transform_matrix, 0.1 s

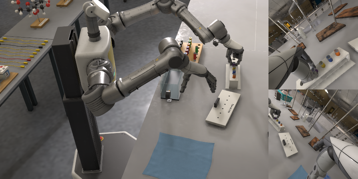R 521 -499 303, 0 0 -100, 100 0 0, 104, tips 9 -10 133, 25 112 135, 7 113 135, -11 113 131. L 807 -25 79, 0 0 -100, -95 30 0, 3, tips 16 -37 134, 17 -63 135, 7 -48 68, -11 -46 60. Base. Camera 331 -1611 1184, -5 79 -61, 100 -1 -9
right matrix: 0.000 1.000 -0.002 0.521 1.000 0.000 0.000 -0.499 0.000 -0.002 -1.000 0.303; gripper: 0.104; thumb: 0.009 -0.010 0.133; index: 0.025 0.112 0.135; middle: 0.007 0.113 0.135; ring: -0.011 0.113 0.131
left matrix: -0.300 -0.954 0.000 0.807 -0.954 0.300 -0.001 -0.025 0.001 0.000 -1.000 0.079; gripper: 0.003; thumb: 0.016 -0.037 0.134; index: 0.017 -0.063 0.135; middle: 0.007 -0.048 0.068; ring: -0.011 -0.046 0.060
base: 0.000 0.000 0.000

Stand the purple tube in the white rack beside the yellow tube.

left matrix: -0.299 -0.954 -0.001 0.807 -0.954 0.299 -0.001 -0.025 0.001 0.000 -1.000 0.080; gripper: 0.000; thumb: 0.016 -0.038 0.134; index: 0.017 -0.062 0.135
